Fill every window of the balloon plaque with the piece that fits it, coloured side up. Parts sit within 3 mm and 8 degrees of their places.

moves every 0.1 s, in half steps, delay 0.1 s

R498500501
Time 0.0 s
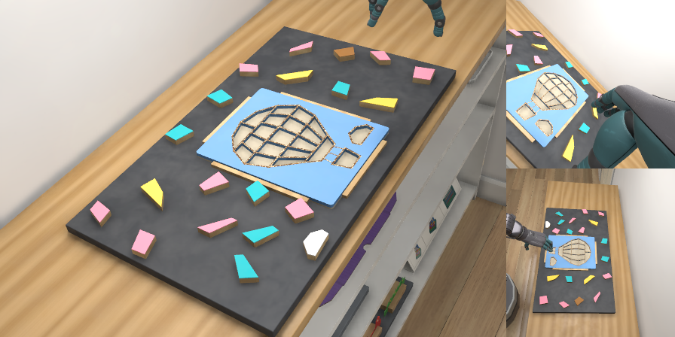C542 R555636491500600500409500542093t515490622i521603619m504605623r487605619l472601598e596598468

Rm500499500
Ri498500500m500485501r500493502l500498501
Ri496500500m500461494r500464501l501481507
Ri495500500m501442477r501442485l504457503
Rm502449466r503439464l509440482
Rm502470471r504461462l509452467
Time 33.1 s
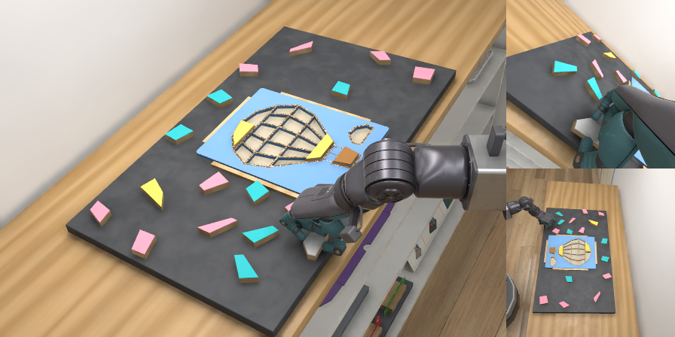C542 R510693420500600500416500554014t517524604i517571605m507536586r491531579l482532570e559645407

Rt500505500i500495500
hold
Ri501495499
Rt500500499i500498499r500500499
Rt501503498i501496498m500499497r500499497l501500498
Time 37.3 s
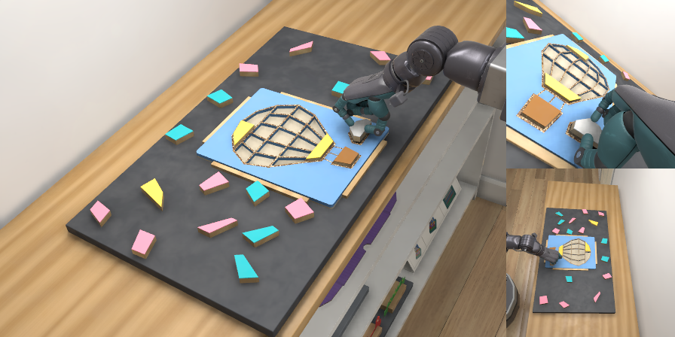C542 R537689487495600497419498558005t518528604i518566605m507532571r492528565l483531557e583643461

R499510503t499503499i501495497m500500499
R499508503t500501500i500498499r500500499
Rt500499500i500501500m500500501r500499500
Rm500500501r499500500
Rt500499500r500500499
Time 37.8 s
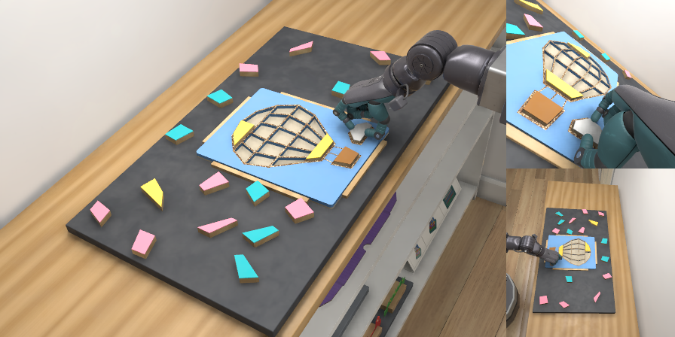C542 R537691488495600497419498558006t518528605i518566605m507532570r492528566l483531557e583644461

Rt500498500i500503500m500501506r500501504l499501504
Ri499503500m500502510r500501506l499500505
Rm500502511l499501509
Rm499503508r499502507
Rm499502506r499503506l500501505
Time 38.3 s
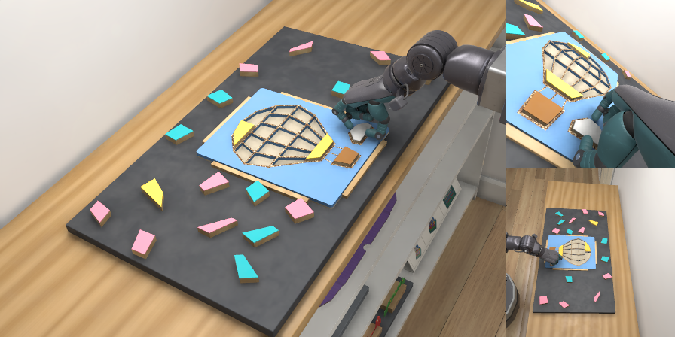C542 R537691488495600497419498558010t518526604i517569605m507534580r492529571l482531562e583644461

Rt499500500
Rr500501502l500501502
Rm500501501l500501504
R500498500m500501501r500500501
R500492500e500492500
R498480501l500500501e499480503
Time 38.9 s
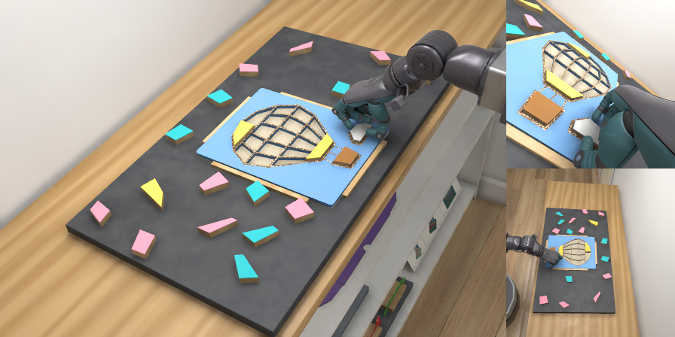C542 R537691487495600497419498558012t517526604i517570605m506536586r491531578l482533570e583644461

R499464503e500464500
R499452503e500452500
R500448500e500450500
R500454500e500454500
R498460501e500458500
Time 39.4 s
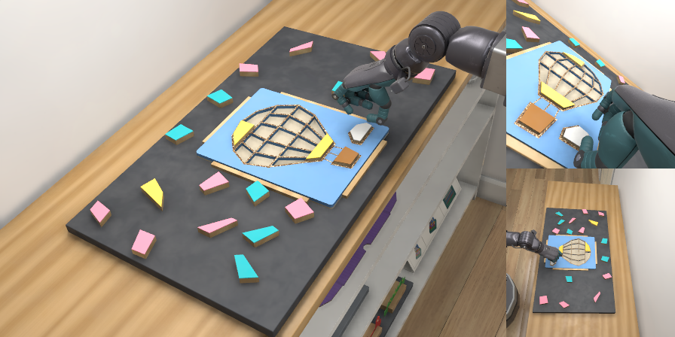C542 R537681487495600497419498558012t517526604i517570605m506536586r491531579l482532570e583634461

R499458503e500456500
R499454503e500454500
R501460502e500460500
R500462500e500462500
R498462501e500460500
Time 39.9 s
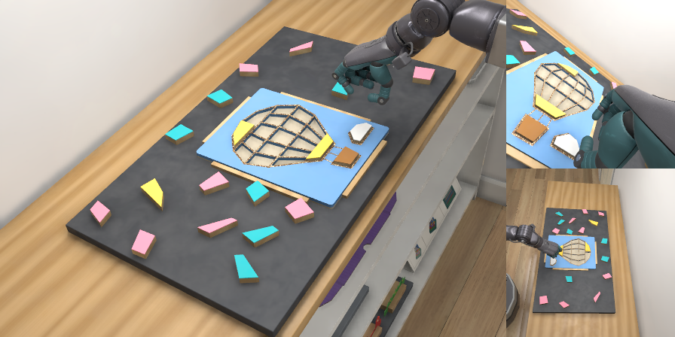C542 R537670487495600497419498558012t517526604i517570605m506536586r491531579l482532570e583623461

R498462501e500460500
R499468503e500464500
R499482503
hold
hold
